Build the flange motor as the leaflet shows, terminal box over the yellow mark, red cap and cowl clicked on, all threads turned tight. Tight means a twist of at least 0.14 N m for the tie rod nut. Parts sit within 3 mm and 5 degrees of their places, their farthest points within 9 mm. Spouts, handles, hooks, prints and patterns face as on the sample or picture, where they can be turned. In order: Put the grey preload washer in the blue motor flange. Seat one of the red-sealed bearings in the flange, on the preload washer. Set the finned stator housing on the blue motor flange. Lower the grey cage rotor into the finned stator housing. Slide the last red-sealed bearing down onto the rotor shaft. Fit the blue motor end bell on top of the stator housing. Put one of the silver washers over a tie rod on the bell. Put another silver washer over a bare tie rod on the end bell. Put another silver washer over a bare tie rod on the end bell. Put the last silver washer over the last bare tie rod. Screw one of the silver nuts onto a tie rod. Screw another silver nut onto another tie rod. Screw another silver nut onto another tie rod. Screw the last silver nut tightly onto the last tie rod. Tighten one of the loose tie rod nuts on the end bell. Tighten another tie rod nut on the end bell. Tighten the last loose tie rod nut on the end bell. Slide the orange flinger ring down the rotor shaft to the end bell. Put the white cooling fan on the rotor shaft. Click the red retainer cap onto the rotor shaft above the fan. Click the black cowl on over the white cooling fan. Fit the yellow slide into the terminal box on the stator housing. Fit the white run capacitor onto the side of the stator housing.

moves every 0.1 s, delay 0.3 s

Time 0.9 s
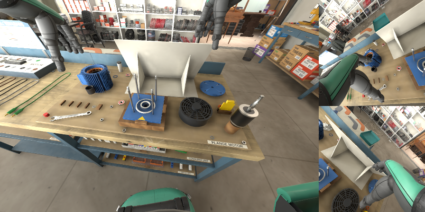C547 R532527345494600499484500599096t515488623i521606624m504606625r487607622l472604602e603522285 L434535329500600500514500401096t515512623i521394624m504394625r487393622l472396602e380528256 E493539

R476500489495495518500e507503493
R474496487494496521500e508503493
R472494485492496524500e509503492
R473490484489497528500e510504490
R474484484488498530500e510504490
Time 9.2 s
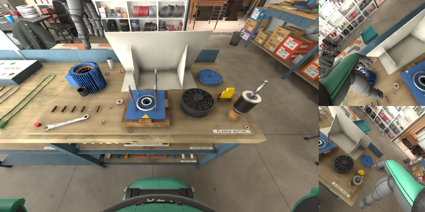C551 R577519301500600500482500598096t515488623i521606624m504606625r487607622l472604602e626528233 L449530341502600498504498400083t515502624i521405626m504404625r488404622l472403606e387525275 E500543

L519483546497494495500t500488500i500511500m500512500r500511500l500515502
L520488547498494495500t500494500i500503500m500501500r500505500l500509500e542484521
L521493548498494494500t502476495i500512498m500506499r500504500l500506499e545484519
L520501549498493494500t500499500i500503500m500503500l500500499e549488517
Re500499499 L519510547497493494500t500490498i500508499m500506499l500502500e553490514
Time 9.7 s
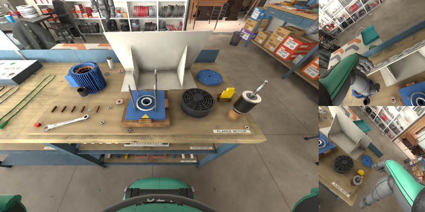C551 R577519301500600500482500598096t515488623i521606624m504606625r487607622l472604602e626528232 L459520363512599492513491401045t515483624i521423626m504423625r488423622l473419610e405518289 E500543

L516522539497493494500t499510502i500497501m500500501
L512531531497492494500m500499500
L507535520498493495500
L503533511499495496500
L500525504499497497500
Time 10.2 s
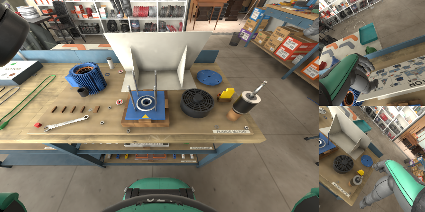C551 R577519301500600500482500598096t515488623i521606624m504606625r487607622l472604602e625528232 L469526385523596488523482404033t515475624i521428625m504426625r488425622l473423609e430512297 E500543

L499515501499498498500
L499506500
hold
hold
hold
